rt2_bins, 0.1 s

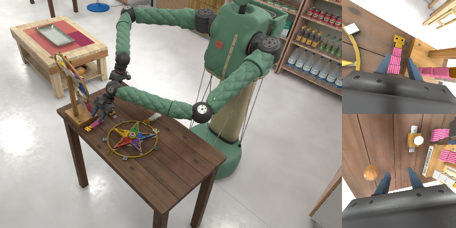R 743 -352 107, 29 -5 -96, 93 26 27, 47. L 944 -250 55, 54 -11 -83, 16 -96 24, 45. Base. Camera 1505 829 1159, -55 -50 -66, -72 69 8

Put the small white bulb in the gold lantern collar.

0 128 128 128 128 128 128 146 128 128 123 128 128 128 152 128 128 128
